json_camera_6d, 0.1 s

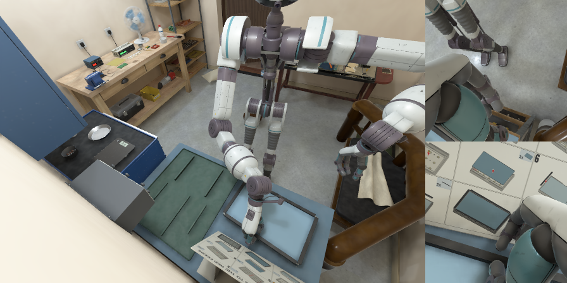R 200 435 873, 28 78 56, -66 58 -47, 8, tips 24 38 133, 26 79 135, 9 54 92. L 614 143 842, 17 92 35, 21 31 -93, 25, tips 21 -35 153, 30 -81 155, 6 -81 155. Base. Camera 992, -10 -66 -74
{"right": {"position": [0.200, 0.435, 0.873], "rotation": [0.692, 0.239, -0.681, -0.664, 0.581, -0.471], "gripper": 0.008, "thumb": [0.024, 0.038, 0.133], "index": [0.026, 0.079, 0.135], "middle": [0.009, 0.054, 0.092]}, "left": {"position": [0.614, 0.143, 0.842], "rotation": [0.964, -0.226, 0.140, 0.208, 0.313, -0.927], "gripper": 0.025, "thumb": [0.021, -0.035, 0.153], "index": [0.030, -0.081, 0.155], "middle": [0.006, -0.081, 0.155]}, "base": [0.000, 0.000, 0.000]}

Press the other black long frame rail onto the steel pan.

{"right": {"position": [0.199, 0.429, 0.868], "rotation": [0.692, 0.239, -0.681, -0.664, 0.581, -0.470], "gripper": 0.008, "thumb": [0.024, 0.037, 0.133], "index": [0.026, 0.078, 0.135], "middle": [0.009, 0.054, 0.092]}, "left": {"position": [0.614, 0.143, 0.842], "rotation": [0.964, -0.226, 0.139, 0.208, 0.313, -0.927], "gripper": 0.025, "thumb": [0.022, -0.036, 0.153], "index": [0.030, -0.081, 0.155], "middle": [0.005, -0.081, 0.155]}, "base": [0.000, 0.000, 0.000]}
